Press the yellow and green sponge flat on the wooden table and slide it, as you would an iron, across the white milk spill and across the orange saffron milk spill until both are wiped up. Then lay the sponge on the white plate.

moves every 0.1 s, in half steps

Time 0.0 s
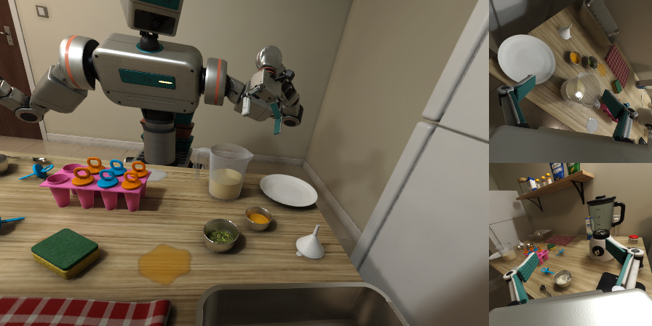C526 R292534403561507421421497438144e266598503 L523553421501573432422458453144e567560513

hold
Le498506495
Le496516485
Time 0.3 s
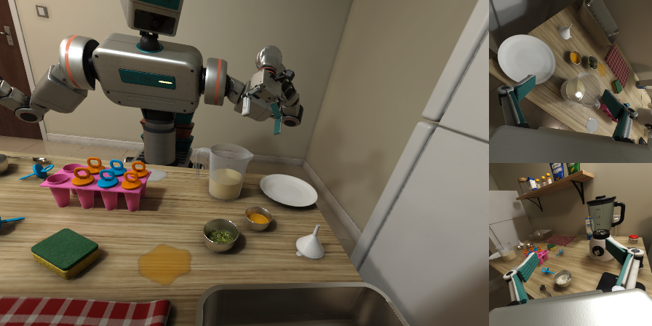C526 R292534403561507421421497438144e266598503 L523553421501573432422458453144e567560513

Le493526474
Le492534467
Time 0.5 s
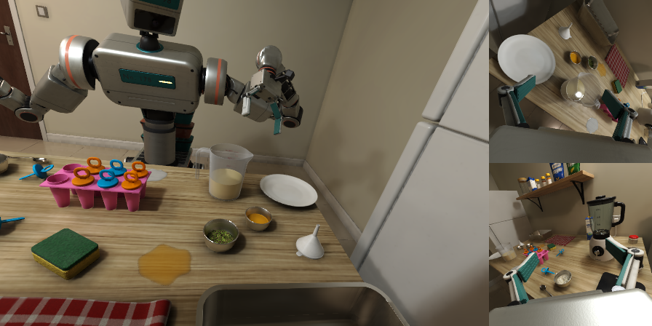C526 R292534403561507421421497438144e266598503 L523553421501573432423458453144e566562511

Le489536463
Le488536461
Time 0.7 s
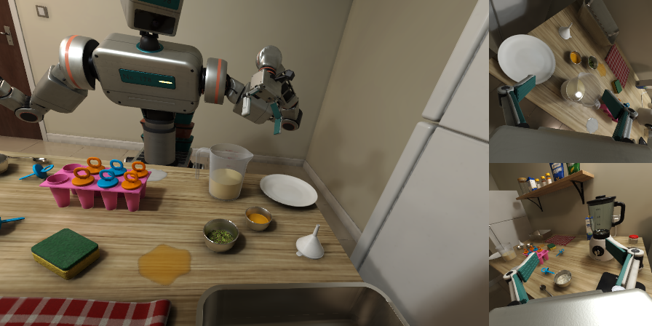C526 R292535403561507421421497438144e266598503 L523553421501573432423457453144e565565509

L500500500e486534460
L495500496500502500472e488526461
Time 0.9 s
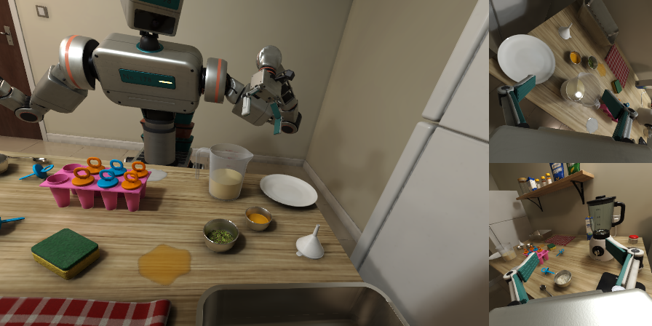C526 R292534403561507421421497438144e266598503 L523553421501573432422458453144e564567506

L478494476502506496500e499494453
L459488456503510495500e507460445
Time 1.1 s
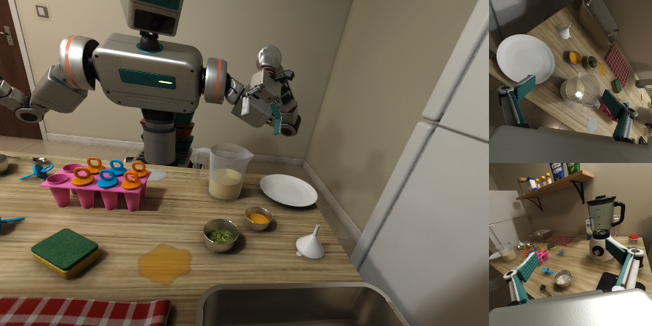C526 R292534403561507421421497438144e266598503 L522553421501573432422458454143e564569502

L446484442504514493500e511436436
L439482437504516493500e508432433
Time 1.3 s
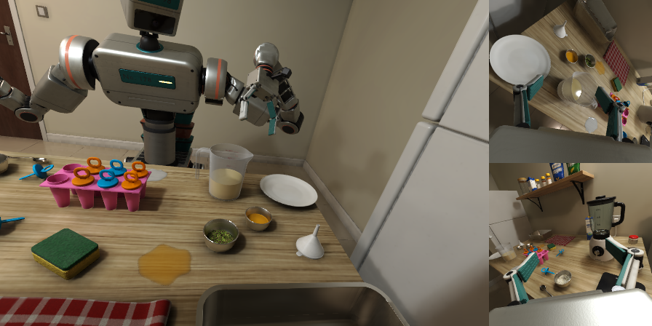C526 R292534403561507421421497438144e266598503 L520553417500574433420460455118e565563498

L437482434503516495500e498444421
L431480426503518495500e483460398
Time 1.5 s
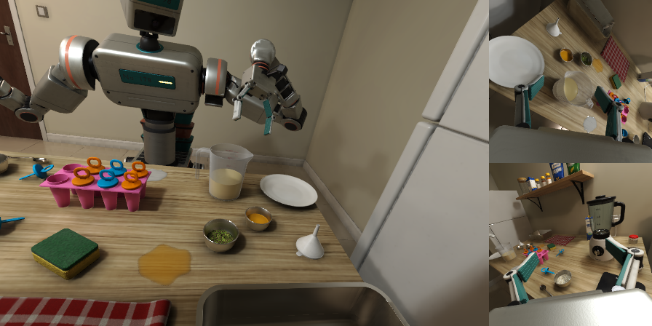C526 R292534403561507421421497438144e266598503 L514551411499575434417463459116e565558492

L423478420502520492500e466476374
L414476411503522490500e450484356
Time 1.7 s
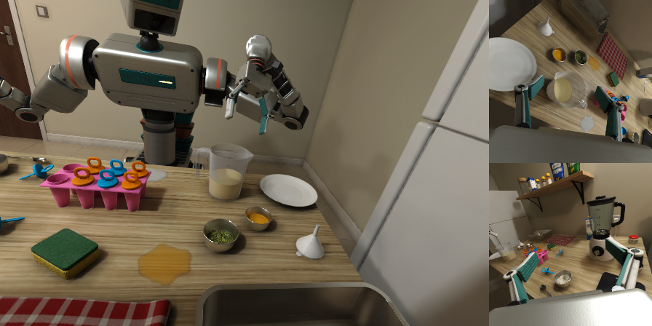C526 R292534404561507421421497438144e266598503 L508549405497576435415464462116e563555483

L405474403503524488500e434482348
L399470397503526488500e421480348
